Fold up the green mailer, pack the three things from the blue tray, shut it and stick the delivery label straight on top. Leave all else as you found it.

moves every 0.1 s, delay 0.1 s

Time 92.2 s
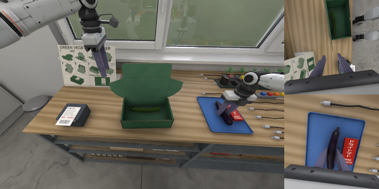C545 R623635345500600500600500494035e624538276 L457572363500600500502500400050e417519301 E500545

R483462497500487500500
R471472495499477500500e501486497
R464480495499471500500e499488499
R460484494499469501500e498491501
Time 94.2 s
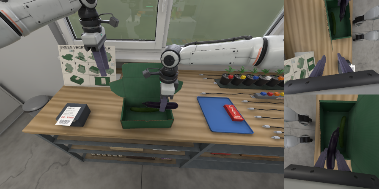C545 R523608337501600500508500600035e586523301 L457572363500600500502500400050e417519301 E500545

R470525497500494501500e475514508
R486539496500497501500
R496544496
R499541497
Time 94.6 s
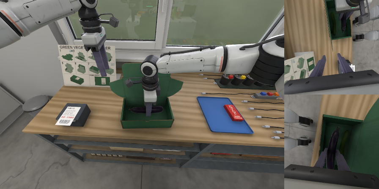C545 R509619336500600499498501600035e573529305 L457572363500600500502500400050e417519301 E500545

R500532498501500500500
R501524499501500500512e496510501
R501513500
hold
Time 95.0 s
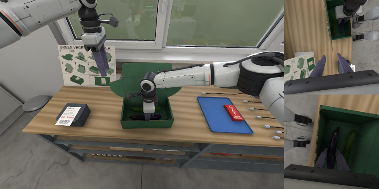C545 R508634335500600500498500600035e571537306 L457572363500600500502500400050e417519301 E500545

hold
R500499500
hold
hold
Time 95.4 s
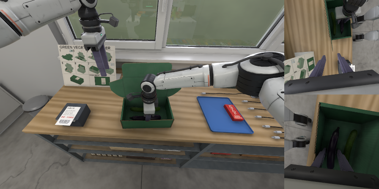C545 R509634335500600500498500600047e571537306 L457572363500600500502500400050e417519301 E500545

hold
hold
hold
hold
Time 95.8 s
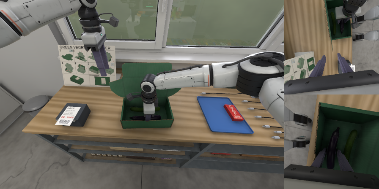C545 R509634335500600500498500600047e571537306 L457572363500600500502500400050e417519301 E500545

R498471502
R499444504500501500525
R509442504500503500500e513468495
R524456504499507500500e522473492
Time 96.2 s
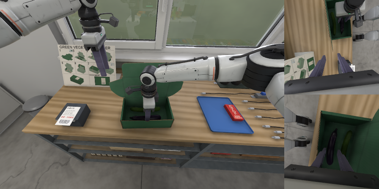C545 R508622336500600500498500600047e573531306 L457572363500600500502500400050e417519301 E500545

R545474504499513500500e538484488
R563490503500518500500e550492483
R571498503500521500500e555496477
R572499502499521500500e551499474
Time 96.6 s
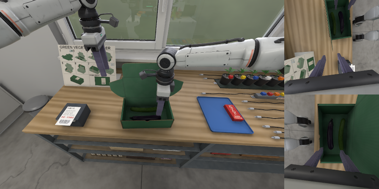C545 R527610338500600500517500599072e589523300 L457572363500600500502500400050e417519301 E500545

R572499502499521499500e546500472
R572499503500521499500e541502471
R571500505500523499500e536505471
R572501506499526499500e530505472
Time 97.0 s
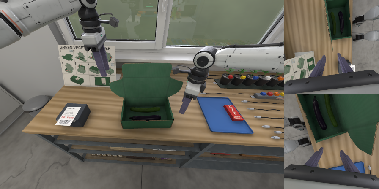C545 R558609339500600500548500588072e610523287 L457572363500600500502500400050e417519301 E500545

R571502508499529500500e524505475
R571502510500530500500e519506479
R571503510500531499500e514505483
R571503509500531499500
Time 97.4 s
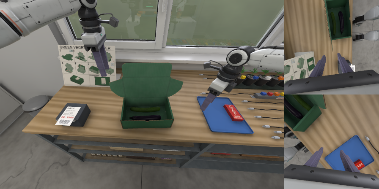C545 R590610342499600500580501560072e622526276 L457572363500600500502500400050e417519301 E500545

R571503510500531499500
R571503510500531499500
R570503510500531499500e496506507
R565503509500529499500e491507514
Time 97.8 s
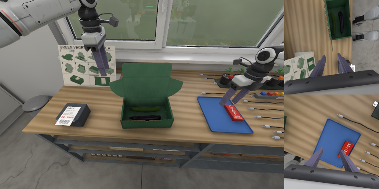C545 R622611346499600500599501516072e625529273 L457572363500600500502500400050e417519301 E500545

R541501507501518498500
hold
R500499502
R499500501500500499500
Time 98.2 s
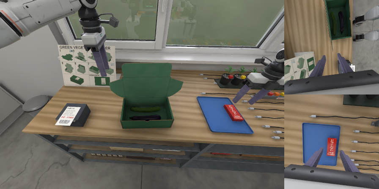C545 R640612348499600500599501487072e622532276 L457572363500600500502500400050e417519301 E500545

hold
hold
R499520497500497500497
R499539494500495500500
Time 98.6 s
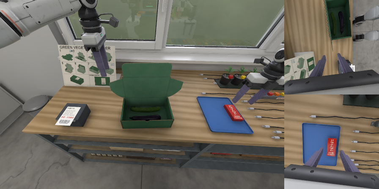C545 R640612348500600500599500487072e622532277 L457572363500600500502500400050e417519301 E500545

R500546494500496500500
R500540496500497500500
R499527498
R499515500
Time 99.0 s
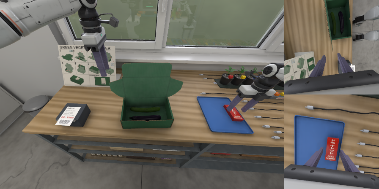C545 R640630346500600499600500493072e622540277 L457572363500600500502500400050e417519301 E500545

R500506500501500500497
hold
R501500500500500500497
Re498497503
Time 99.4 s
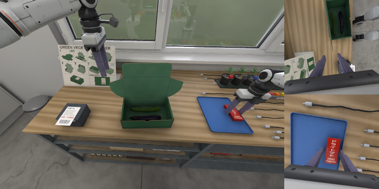C545 R640634346500600500600500494067e622541277 L457572363500600500502500400050e417519301 E500545

R500500500500500500497
hold
R500500500500500500497
hold
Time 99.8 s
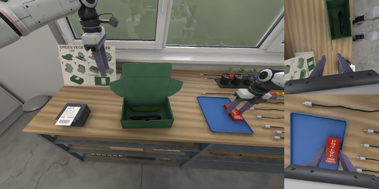C545 R640634346500600500600500494061e622540278 L457572363500600500502500400050e417519301 E500545

R500500500500500500497
hold
R500500500500500500497
hold
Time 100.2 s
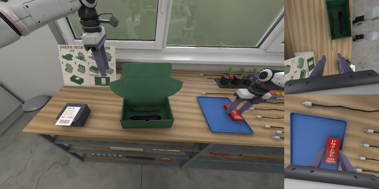C545 R640634346500600500600500494055e622540278 L457572363500600500502500400050e417519301 E500545

R500500500500500500497
hold
R500500500500500500497
hold
R500500500500500500497
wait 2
R495480500
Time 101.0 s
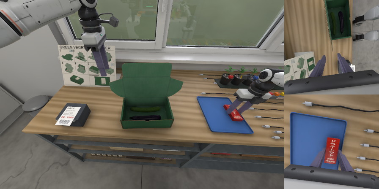C545 R640634346500600500600500494050e622540278 L457572363500600500502500400050e417519301 E500545

R487461499
R468462495499499500500
R449475492e505480492
R439482491498498500500
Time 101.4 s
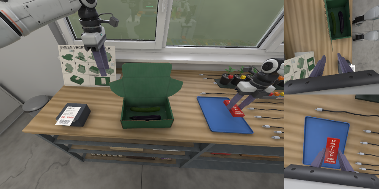C545 R630620345500600500600500495050e625534274 L457572363500600500502500400050e417519301 E500545

R436483490498498501500
R435484491498498501500
R435485491498498501500e490489512
R434485492498498501500e486486515
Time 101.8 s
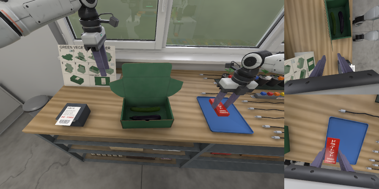C545 R602613341501600497600499498050e624528273 L457572363500600500502500400050e417519301 E500545

R434487492498498501500e481486520
R434490495
R433494498498499500500
R433498500
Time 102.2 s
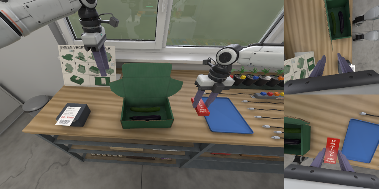C545 R573608338501600496600499500050e617522281 L457572363500600500502500400050e417519301 E500545

R433500502499499501500e462496529
R433500503e458495527
R433500503500499501500e454499526
R433500503e451503524
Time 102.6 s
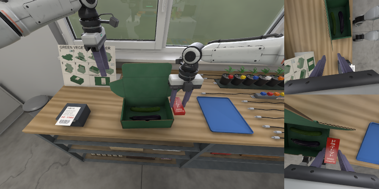C545 R543608339501600494600499501050e599520294 L457572363500600500502500400050e417519301 E500545

R434501503500499501500e449504520
R438505503e448507517
R445510505500499501500e451512513
R464522507e464518509
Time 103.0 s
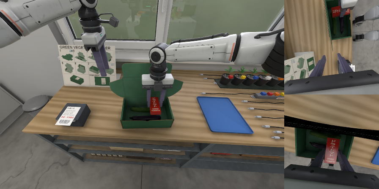C545 R515609341501600493600499503050e576522304 L457572363500600500502500400050e417519301 E500545

R483533509e478521506
R495532507
R500525503501500500512
R501514501
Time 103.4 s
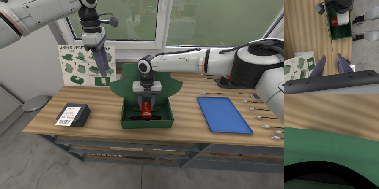C545 R507622343501600493600500503050e564530306 L457572363500600500502500400050e417519301 E500545

hold
hold
R500500501
hold
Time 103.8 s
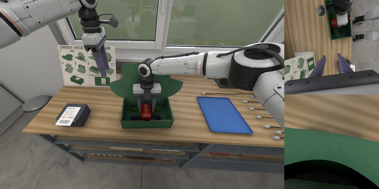C545 R507624344501600493600499503062e564533307 L457572363500600500502500400050e417519301 E500545

R500500500
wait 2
R501478499 L511501500499500500480
R503458497500500500493 L523503500
R514459497 L529503499499500500500
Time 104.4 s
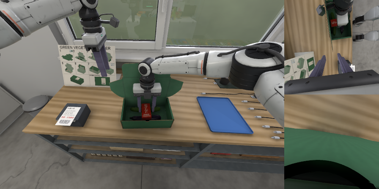C545 R507621343501600493600499503062e565531306 L459572363500600499502499400050e419519301 E500545

R527472496501500500500e527478493 L530503500499500500484
R540484497502500500500e539481489 L532503501499500500500
R547492497503500501500e545488487 L534502500499500500500
R545496497503499501500 L539501500
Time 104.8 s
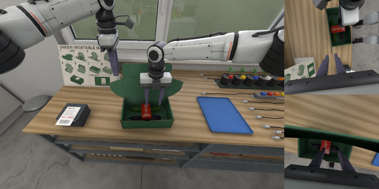C545 R518607342501600496600499503055e578521303 L472574363500600498502498400024e430520304 E500545

R540496497502497500500 L543500501
R533495498501490499500 L545500502
R529494499501484499500 L542500502501500500476
R524494499500482500500 L525500501
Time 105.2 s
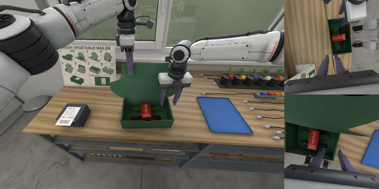C545 R536605341500600500599500510055e594519297 L490574363500600497502497400024e448521305 E500545

R521495500499482500500e513499492 L508500500
R515496500500486499500 L500501499505500500500e478494502
R511497500500490499500 L499501496509500500500
R509497500500491500500 L499502494511500500500
